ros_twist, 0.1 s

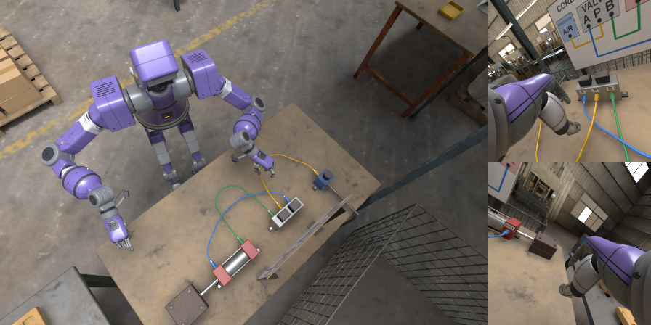R 531 -339 183, 41 0 -91, 91 0 41, 29, tips 15 17 124, 15 77 125, 6 44 74, -10 41 66. L 491 303 163, 30 5 -95, -67 -69 -25, 29, tips 15 -17 124, 15 -77 125, 7 -43 74, -10 -40 66. Base. Camera 847 -67 1404, -33 23 -92, 43 90 6

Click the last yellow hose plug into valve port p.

finished: true
